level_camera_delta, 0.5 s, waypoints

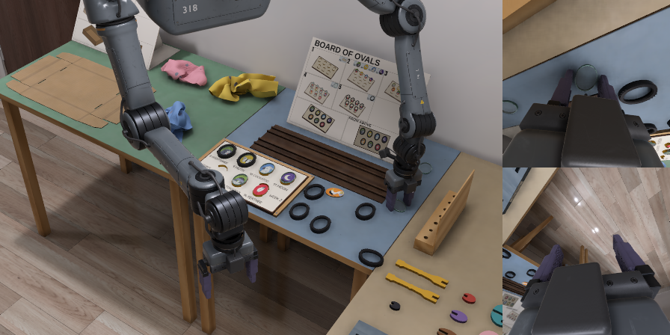R -49 1114 972, 0 100 0, -90 0 -43, 94. L 434 1348 1483, 0 100 1, -93 0 -37, 48. Base. Camera 1361, 0 63 77, 100 0 0

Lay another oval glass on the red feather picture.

R500500500 L500500500500500500486 B500500500
